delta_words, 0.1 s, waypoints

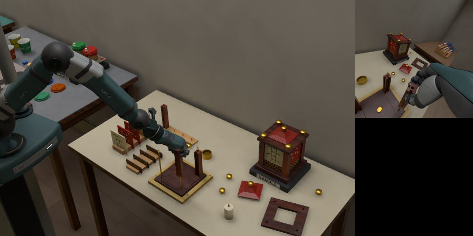R -73 1129 1331, 7 94 33, 93 6 -36, 19, tips 15 30 124, 23 63 125, 7 65 125. Base. Camera 1361, -4 59 81, 100 7 0

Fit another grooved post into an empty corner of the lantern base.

R down 14 tipaway 3 cw 4 tipleft 3 close 14t501503499i501498499m500499500 B500500500
